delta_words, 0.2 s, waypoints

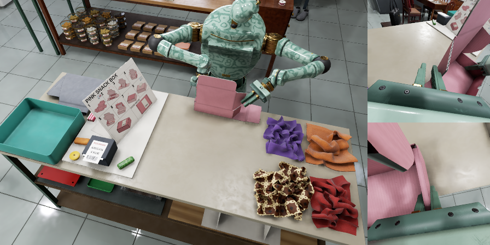R 80 1104 1050, -13 90 -41, -96 -1 29, 9. L 306 982 900, -79 47 -39, -44 1 90, 15. Base. Camera 1927, 0 78 62, 100 0 0

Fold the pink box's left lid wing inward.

R down 8 tipaway 0 close 2 L left 21 down 3 away 35 tipaway 4 ccw 8 tipright 5 open 1 B500500500
